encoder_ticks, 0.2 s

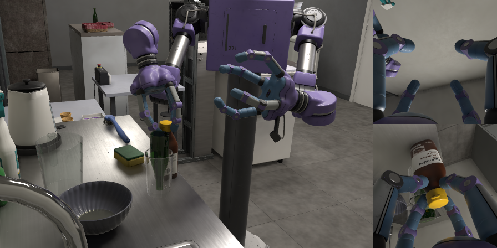R joints 41 9 90 85 -141 6, 717 -237 156, 33 33 -88, 43 78 45, 42, tips 0 -30 179, 24 0 181, 0 32 181, -27 -1 181. L joints 42 -8 64 -105 73 5, 791 -58 319, 34 -89 31, 93 27 -25, 101, tips 0 60 179, 61 0 179, 0 -60 179, -61 0 179. Camera 1672 -57 522, -93 -12 -34, -13 99 2
2520,2155,3072,3011,442,2118,42,0,-30,179,24,0,181,0,32,181,-27,-1,181,2526,1958,2782,856,2883,2100,101,0,60,179,61,0,179,0,-60,179,-61,0,179

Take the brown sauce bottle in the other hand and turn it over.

2519,2155,3072,3008,446,2115,23,0,-14,173,6,0,169,0,10,170,-8,0,169,2526,1958,2782,856,2884,2100,101,0,60,179,61,0,179,0,-60,179,-61,0,179
